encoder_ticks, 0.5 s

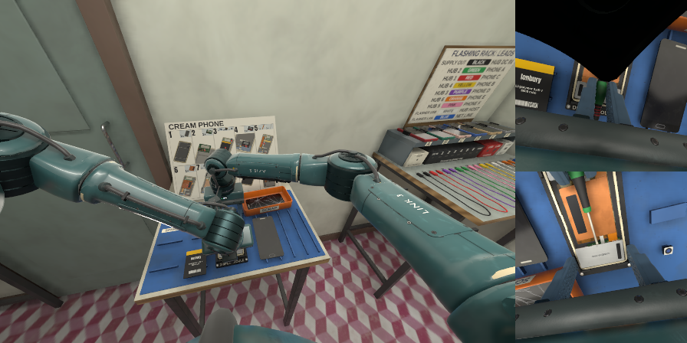R joints 83 7 -93 71 -95 84 63, 503 15 33, -1 0 -100, -2 100 0, 70. L joints 104 10 -121 117 63 -68 118, 401 11 34, 44 1 -90, 3 -100 0, 15. Torso joints 388. Base. Camera 116 -16 481, 80 -14 -58, -18 -98 0
2995,2125,989,2853,969,3007,2765,70,3232,2157,677,3382,2766,1270,3388,15,388,0,0,2048

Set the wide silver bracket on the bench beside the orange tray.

2988,2128,985,2862,964,3001,2771,70,3236,2160,683,3378,2787,1272,3371,0,388,0,0,2048
